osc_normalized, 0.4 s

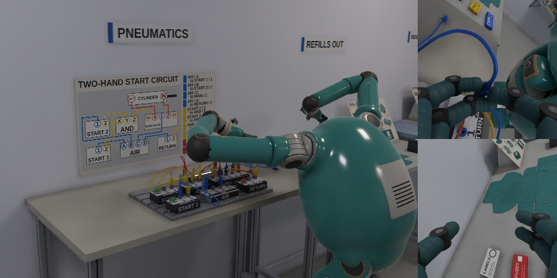R 456 -390 1076, 46 -78 -42, -87 -32 -36, 70, tips 0 -44 144, 12 43 146, -12 43 145. L 355 135 1017, -28 -78 -56, -84 -9 54, 0, tips 0 9 129, 12 -13 131, -12 4 128. Base. Camera -902 1429 1489, 75 -62 -24, -64 -77 2

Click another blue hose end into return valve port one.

[0.000, 0.000, 0.000, 0.000, 0.000, 0.000, -0.10, 0.000, 0.000, 0.000, 0.000, 0.000, 0.000, 0.000, 0.000, 0.000, -0.082, 0.108, -0.240, -0.137, -0.258, -0.126, 1.00, 0.000, 0.004, 0.006, 0.000, -0.001, 0.007, 0.000, 0.000, 0.000, 0.000, 0.000, 0.000]
